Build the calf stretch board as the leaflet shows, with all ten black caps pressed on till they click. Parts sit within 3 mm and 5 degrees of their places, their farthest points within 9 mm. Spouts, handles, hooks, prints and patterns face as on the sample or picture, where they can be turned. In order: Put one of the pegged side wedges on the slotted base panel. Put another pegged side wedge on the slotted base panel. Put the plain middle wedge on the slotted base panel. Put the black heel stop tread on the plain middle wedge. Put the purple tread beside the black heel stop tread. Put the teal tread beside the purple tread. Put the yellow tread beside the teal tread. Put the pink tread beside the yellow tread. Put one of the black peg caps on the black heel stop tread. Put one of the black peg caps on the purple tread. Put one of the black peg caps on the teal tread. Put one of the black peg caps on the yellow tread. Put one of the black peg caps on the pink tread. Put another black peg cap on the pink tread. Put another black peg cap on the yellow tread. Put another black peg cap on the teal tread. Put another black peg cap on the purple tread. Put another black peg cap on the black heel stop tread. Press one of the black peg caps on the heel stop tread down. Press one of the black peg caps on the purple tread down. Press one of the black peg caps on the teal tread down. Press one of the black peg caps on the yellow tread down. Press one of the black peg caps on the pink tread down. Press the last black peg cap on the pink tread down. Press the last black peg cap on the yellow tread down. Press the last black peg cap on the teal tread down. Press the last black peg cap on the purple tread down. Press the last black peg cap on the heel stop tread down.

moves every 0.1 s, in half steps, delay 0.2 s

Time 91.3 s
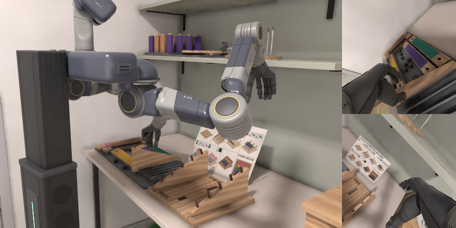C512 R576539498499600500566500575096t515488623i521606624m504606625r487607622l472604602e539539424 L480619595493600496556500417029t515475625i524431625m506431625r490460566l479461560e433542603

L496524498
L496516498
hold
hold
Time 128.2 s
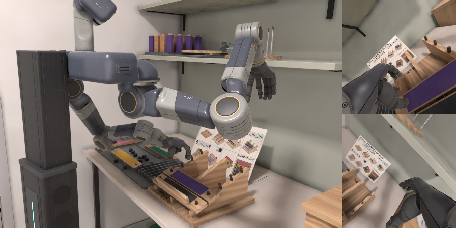C512 R576539498499600500566501575096t515488623i521606624m504606625r487607622l472604602e539539424 L513614542523595523421532448061t515492624i524416625m506415625r490459565l479460559e428599566

L470518631494498508500e418504523
L470518631492498507500e430498522
L469518633493498505500e440490525
L471518634495500506500e450484530
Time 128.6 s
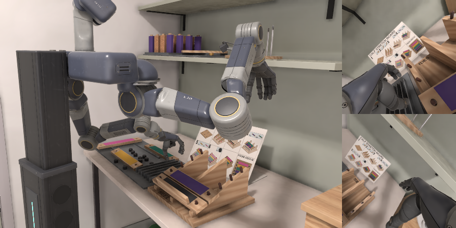C512 R576539498499600500566500575096t515488623i521606624m504606625r487607622l472604602e539539424 L507618569518597518419525446061t515492624i524416625m506415625r490460566l479461560e408602573

L472520632495500506500e460478533
L470520631495500506500e469472538
L470518631494500508500e476468542
L471518629494498508500e485464542
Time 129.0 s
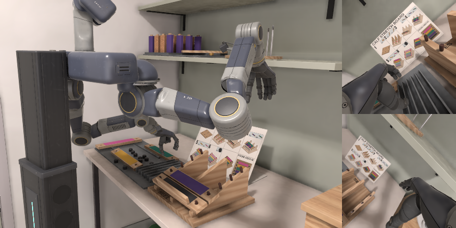C512 R576539498499600500566500575096t515488623i521606624m504606625r487607622l472604602e539539424 L501623598513598513418518445061t515492624i524416625m506415625r490460566l479461560e397599579

L472522627493498505500e491460543
L471524629493500505500
L472524627495500506500
L474526619495500506500
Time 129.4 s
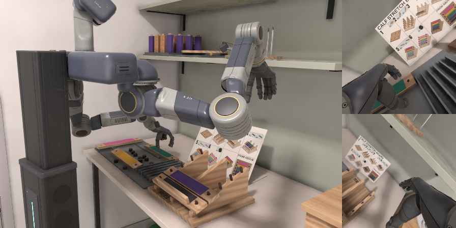C512 R576539498499600500566500575096t515488623i521606624m504606625r487607622l472604602e539539424 L495628626508599507418510444061t515492624i524416625m506415625r490460566l479461560e393591589

L476530607495500504500
L482532574496500503500
L489534539
L493522514
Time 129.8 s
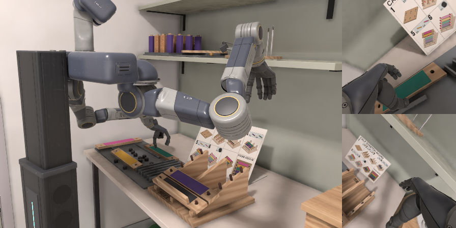C512 R576539498499600500566500575096t515488623i521606624m504606625r487607622l472604602e539539424 L489634651503600503417504444061t515492624i524416625m506415625r490460566l479461560e397582596

hold
hold
hold
L501504498
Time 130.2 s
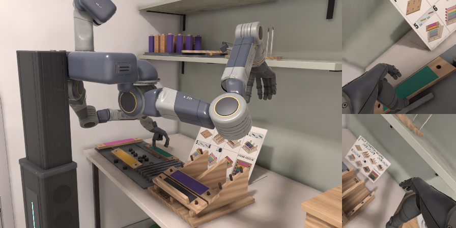C512 R576539498499600500566500575096t515488623i521606624m504606625r487607622l472604602e539539424 L488638654503600503417504444061t515492624i524416625m506415625r490460566l479461560e399582597

L504510500499498502500
L503522499
L500528500
L498528499e508502497
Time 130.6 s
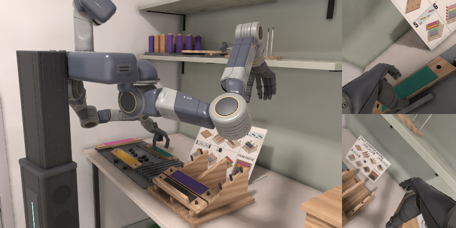C512 R576539498499600500566500575096t515488623i521606624m504606625r487607622l472604602e539539424 L489640655502600502418503443061t515492624i524416625m506415625r490460566l479461560e400582597

L496522498e505500498
hold
hold
L496502498
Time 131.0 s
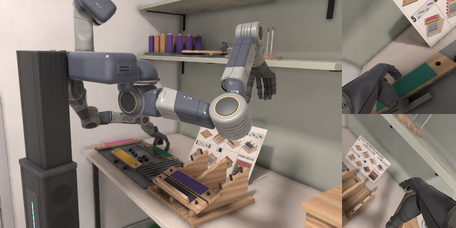C512 R576539498499600500566500575096t515488623i521606624m504606625r487607622l472604602e539539424 L489645655502600502418503443060t515490624i524416625m506415625r490460566l479461560e402582596

hold
Lt500497500i500504500m500504500
Lt500496500i500505500m500505500
Lt500496500i500505500
Lt500496500i500505500m500505500
Lt500501500i500501500m500505500
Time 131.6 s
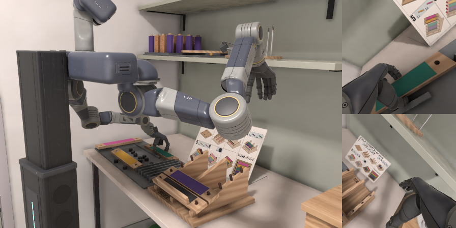C512 R576539498499600500566501575096t515488623i521606624m504606625r487607622l472604602e539539424 L489646654502600502418503443054t515488624i524419625m506418625r490460566l479461560e402582596

Lt500495500i500502500m500502500
Lt501482497i499507499m500506498r500500498l501499498
Lt502470494i499513498m500511497r500500497l501500497
L498494499t502468492i498515497m500514496r500500497l501500497
L500472500t502470493i499517497m500515496r500500497l501500497
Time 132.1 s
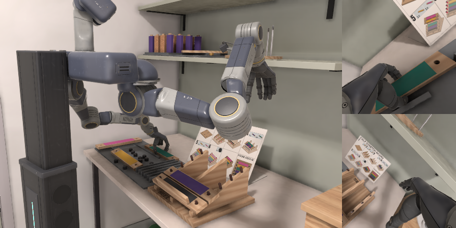C512 R576539498499600500566501575096t515488623i521606624m504606625r487607622l472604602e539539424 L489646654502600502418503443050t515486624i524421625m506421625r490460566l479461559e402583596

L500446500t502473494i499515498m500514497r500500497
L499414497t502475495i499514498m500513497r500500497l500500498
L498390490501500498500t502477495i498512498m499511497r500500497l500500498e479468523
L507382470t502480497i499510499m499510498l500500498
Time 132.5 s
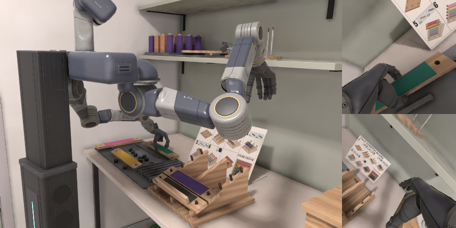C512 R576539498499600500566501575096t515488623i521606624m504606625r487607622l472604602e539539424 L489638654502600502418503443048t515485624i524422625m507421625r490460561l479461555e401581597

L515390445502500496500t502482497m499509498r500499497l500499498
L523410417503500495500t501483497i499509499m500508498l500499498
L529432398504500493500e496500500
L533454386504500493500t501484498r499499499l500499499
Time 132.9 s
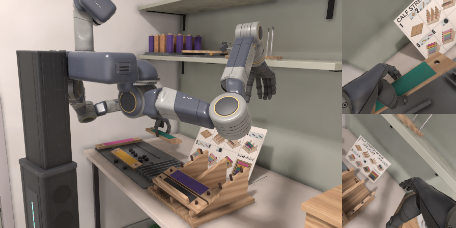C512 R576539498499600500566501575096t515488623i521606624m504606625r487607622l472604602e539539424 L492614646505600504418506443049t515485624i524422625m506421625r490460558l479460553e396576600

L535470381504502493500t501483498
L538484375504502493500t501481497i499510499m500509498r500499499l500499499
L536492375506500492500t501480497r500498499e533524484
L536498375506500492500e539522482
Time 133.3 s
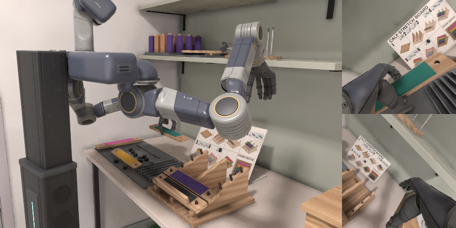C512 R576539498499600500566501575096t515488623i521606624m504606625r487607622l472604602e539539424 L500605621510599507418513444049t515486625i523422625m506422625r490459557l478459551e396579599

L535502376505500491500e548524478
L535506376504500493500e554524474
L535508376504500493500e562520472
L535506376505500491500e568516470
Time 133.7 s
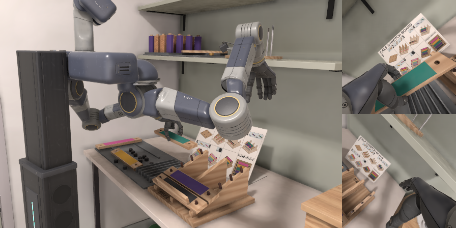C512 R576539498499600500566501575096t515488623i521606624m504606625r487607622l472604602e539539424 L508605594516598512420520444049t515485625i523422626m506422625r490457556l478458551e404584594

L535506376505500491500e574512466
L535508376505500491500e578506459
L535510376506500492500e581502452
L535510376506502492500e583500444
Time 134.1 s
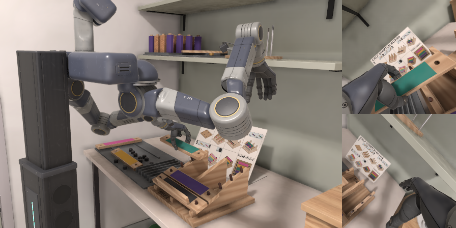C512 R576539498499600500566501575096t515488623i521606624m504606625r487607622l472604602e539539424 L516607571521597515421526445049t515485625i523422626m506422625r490457556l478458551e419588588

L536512379505502491500e582496439
L537514386505500491500e577492434
L533518398504500493500e567490433
L525524432
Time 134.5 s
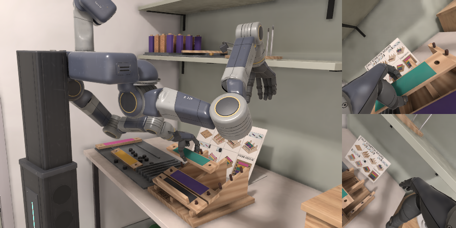C512 R576539498499600500566501575096t515488623i521606624m504606625r487607622l472604602e539539424 L525609544527594519422533446049t515485625i523422626m506422625r490457556l478458551e437588576

L516526465502502496500
L506516489
hold
L497498501
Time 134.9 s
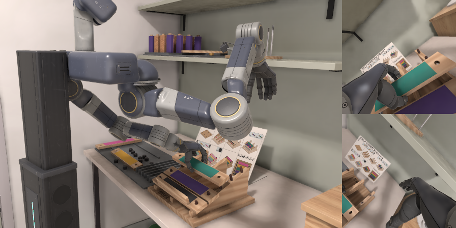C512 R576539498499600500566500575096t515488623i521606624m504606625r487607622l472604602e539539424 L532615528531593522424538447049t515485625i523422626m506422625r490457556l478458551e446587565

L498498499500500500500
hold
L496498500
L495506502498500499500
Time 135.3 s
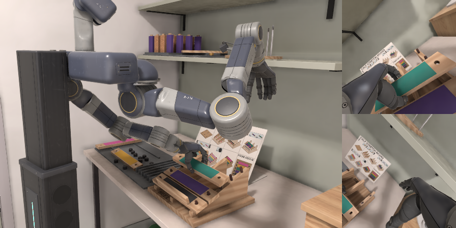C512 R576539498499600500566501575096t515488623i521606624m504606625r487607622l472604602e539539424 L532615528531593521424538447049t515485625i523422626m506422625r490457556l478458551e446587565

L494512503496500498500t500481497i500510499
L498516504
L501514503
L503516504
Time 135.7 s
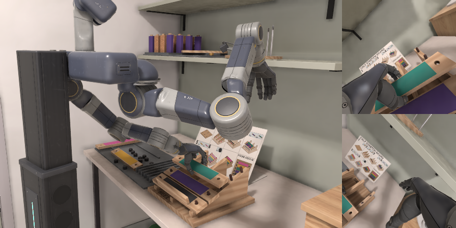C512 R576539498499600500566501575096t515488623i521606624m504606625r487607622l472604602e539539424 L531617529531593520424537447049t515485625i524422626m506422625r490457556l478458551e445588565

L503514504
L499508502
Lt501482497i499509498m499508498
hold
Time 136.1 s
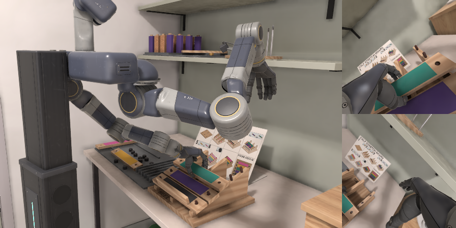C512 R576539498499600500566500575096t515488623i521606624m504606625r487607622l472604602e539539424 L533621530531593520424537447049t515485624i524422626m506422625r490457556l478458551e444589565

L497496501500502500500
hold
Lt502480497i499510499m500509499
hold
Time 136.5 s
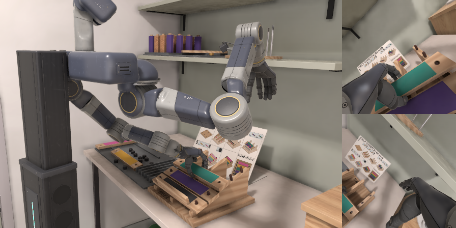C512 R576539498499600500566500575096t515488623i521606624m504606625r487607622l472604602e539539424 L533621530531593520424537447049t515485624i524422625m506422625r490457556l478458551e444589565

hold
hold
L496498500
hold
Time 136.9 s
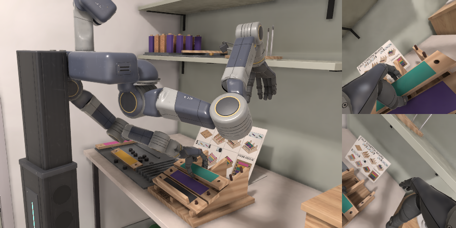C512 R576539498499600500566501575096t515488623i521606624m504606625r487607622l472604602e539539424 L533621530531593520423537447049t515485625i524422625m506422626r490457556l478458551e444589565

Lt501482497i499509499m500508498
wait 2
Lt500491499i500504499m500504499
L497500501t500499500i501500500m500500501
Lt500501500i500498500m500498500
L498498499t500503500i500497500m500497500
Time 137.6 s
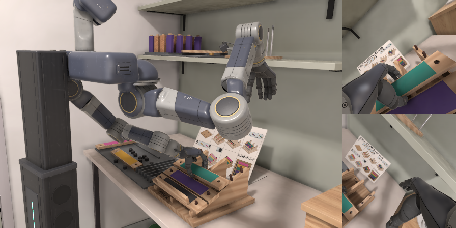C512 R576539498499600500566501575096t515488623i521606624m504606625r487607622l472604602e539539424 L532621530531593520423537447050t515486624i524422625m506421626r490457556l478458551e444589565

L496496498t500504500i499497500m500497499
Lt500506500i500496500m500495500r500501502l500501501
L496496500m500497500r500503503l501503503
L494490499t500502500i500498500r500502506l501502505
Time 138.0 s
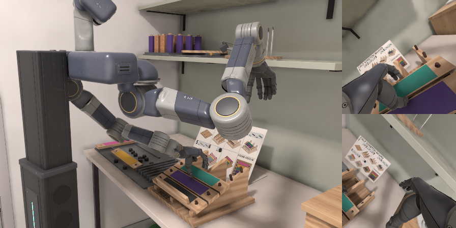C512 R576539498499600500566500575096t515488623i521606624m504606625r487607622l472604602e539539424 L532621530531593520423537447055t515488625i524419625m506418626r490457556l478458551e444589565

L485474499r500501504
L472460506t500499500l500500502e497494514
L446466535499500502500r500500502l500500502e467504537
L421482565r500500502e428520555
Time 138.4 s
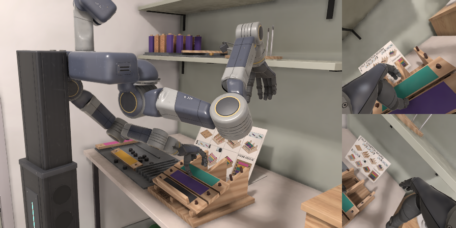C512 R576539498499600500566501575096t515488623i521606624m504606625r487607622l472604602e539539424 L530617530531593520423537447062t515492625i524416625m506415626r490459561l479461556e444589566

L408498585499500502500r500500502e399528560
L406506593498498504500r500500502l501500502e383524556
L409512592r500500502e375514550
L412516590r500500502e372498546
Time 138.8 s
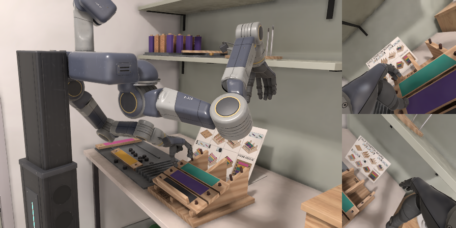C512 R576539498499600500566500575096t515488623i521606624m504606625r487607622l472604602e539539424 L514614544530593519423536447061t515491625i524416625m506415626r490460564l478461557e430593576

L414516591500500504500l500500501e371480548
L412518594e368460549
L409520597e367442543
L409522597498498504500e368428532
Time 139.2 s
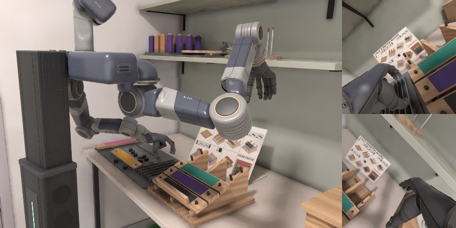C512 R576539498499600500566500575096t515488623i521606624m504606625r487607622l472604602e539539424 L495617564529594518422534447061t515491625i524415625m506415626r490460566l479461559e402592587

L409522597e373420519
L410520595498500504500
L410520595498500504500
L410522595498498504500
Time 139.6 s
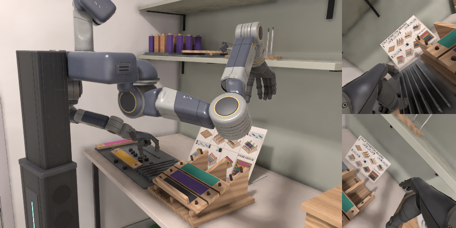C512 R576539498499600500566501575096t515488623i521606624m504606625r487607622l472604602e539539424 L476622585527595518422532446061t515491625i524415625m506415626r490460566l479461559e373578594

L412524594498498504500e424426476
L413526592498500504500e440430477
L418528588e454448476
L425530578499500502500
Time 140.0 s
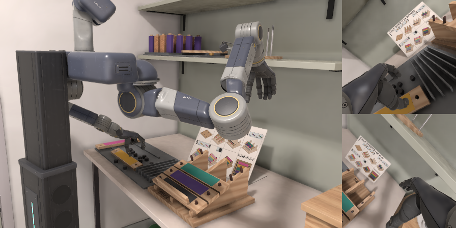C512 R576539498499600500566500575096t515488623i521606624m504606625r487607622l472604602e539539424 L457627605524596517422529445061t515491625i524415625m506415626r490460566l479461559e351561590

L448532556
L471534530
L487522511
hold
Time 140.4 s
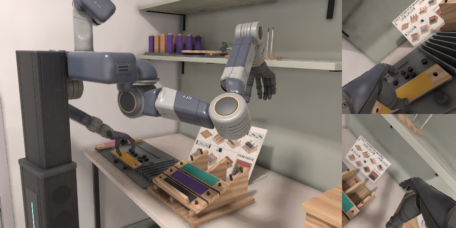C512 R576539498499600500566500575096t515488623i521606624m504606625r487607622l472604602e539539424 L443635620523596516421528445061t515491625i524415625m506415626r490460566l479461559e344554585

hold
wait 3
L501500498
hold
hold
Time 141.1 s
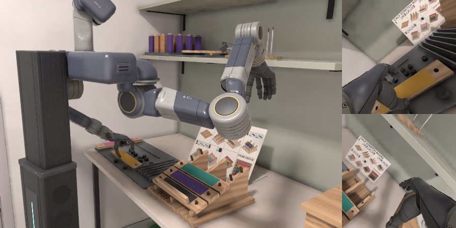C512 R576539498499600500566500575096t515488623i521606624m504606625r487607622l472604602e539539424 L442637621523596516421528445061t515491625i524415625m506415626r490460566l479461559e343556583

hold
L500518500
L500534500500502500500
L500534500
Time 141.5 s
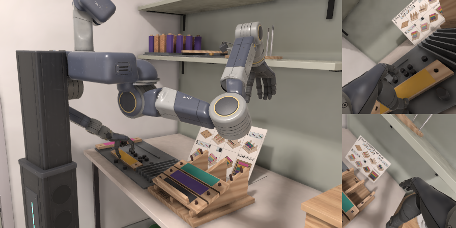C512 R576539498499600500566500575096t515488623i521606624m504606625r487607622l472604602e539539424 L442637621523596516421528445061t515491625i524415625m506415626r490460566l479461559e343556583

L498522499
L498512499
hold
hold
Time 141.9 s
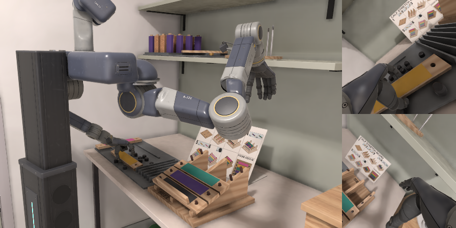C512 R576539498499600500566501575096t515488623i521606624m504606625r487607622l472604602e539539424 L443643621523596516421528446061t515491624i524415625m506415626r490460566l479461559e344562582

hold
Lt500496500i500504500m500505499
Lt500495500i500505500
Li500505500m500505500
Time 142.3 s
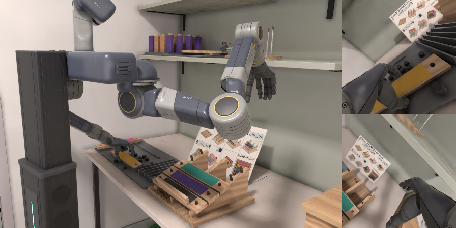C512 R576539498499600500566500575096t515488623i521606624m504606625r487607622l472604602e539539424 L443643621523596516420528446061t515491624i524416625m506415626r490460566l479461559e345562582

Lt500495500i500505500m501500500
Lt500496500i500505500m500499500
Lt500495500i500502500m500503500
Lt501483498i499507499m499509498r500500498l500499498
Lt502471495i499513498m500514497r500500497l501500497
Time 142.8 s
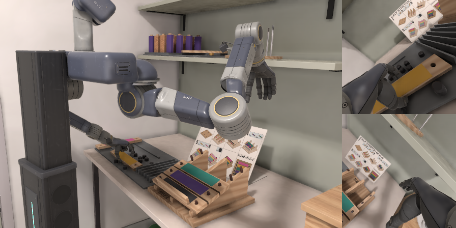C512 R576539498499600500566500575096t515488623i521606624m504606625r487607622l472604602e539539424 L443644621523596515420527446053t515488624i524421626m507420625r490460566l479461559e345562582

L498496499t503468493i499515497m500514496l501500497
L498474499i499516497m500515496r500500497l501499497
L501446498t502472494i499515498m499514497r500500497l501500498
L516420486t502475495i498513498m499513497l500500498
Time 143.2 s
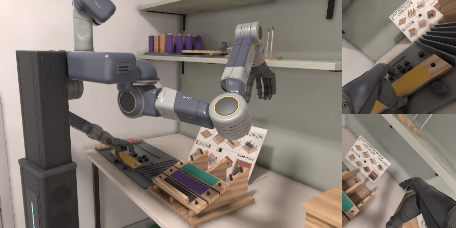C512 R576539498499600500566501575096t515488623i521606624m504606625r487607622l472604602e539539424 L443644621523596516421528446048t515485625i524422625m507422625r490460563l479461557e344562582

L536406467501500498500t501477495i499512498m499511497r500500497l500500498
L559414443t501480496i499510498m500510497l500500498e528452542
L578434428501500498500t501481497m500509498r500499497l500499498e550484551
L590450418t501482497i499508499m500508498l500499498e571518555
